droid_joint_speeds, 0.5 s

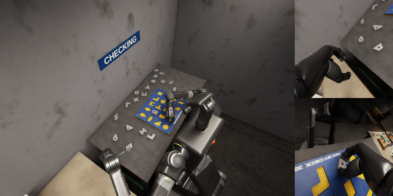R joints 41 49 -50 119 99 -92 -78, 271 -157 884, 1 4 -100, -73 68 2, 23, tips 15 26 124, 24 65 126, 6 64 126, -10 43 56, -22 41 51. L joints 115 105 -95 126 88 -72 13, 331 420 1067, 0 0 -100, -98 18 0, 44, tips 15 -17 124, 24 -76 125, 7 -76 125, -10 -40 66, -21 -39 59. Torso joints 312. Base. Camera -86 518 2050, 44 -48 -76, -75 -66 -3

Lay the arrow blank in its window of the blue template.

[0.00, 0.00, 0.00, 0.00, 0.00, 0.00, 0.00, 0.91, 0.000, 0.000, 0.000, 0.000, 0.000, 0.000, 0.000, 0.000, 0.000, 0.000, 0.000, 0.000, 0.000, 0.000, 0.000, 0.00, 0.00, 0.00, 0.00, 0.00, 0.00, 0.00, 0.55, 0.000, 0.000, 0.000, 0.000, 0.000, 0.000, 0.000, 0.000, 0.000, 0.000, 0.000, 0.000, 0.000, 0.000, 0.000, 0.000, 0.000, 0.000, 0.000]
